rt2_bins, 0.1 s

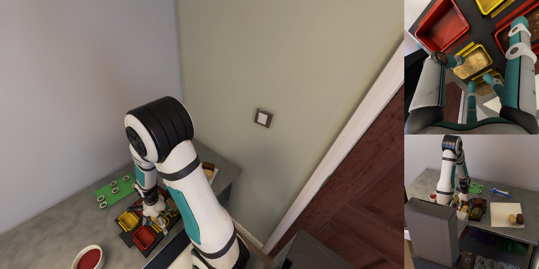R 410 15 75, 0 0 -100, 12 -99 0, 52, tips 0 -35 147, 99 -32 140, 20 27 146, -19 28 146, -96 -31 142. Base. Camera 3 126 866, 55 -56 -62, -71 -70 0

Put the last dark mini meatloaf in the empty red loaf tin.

0 130 116 138 129 128 130 170 128 128 128 128 128 128 129 128 128 127 129 128 126 128 126 128 128 128
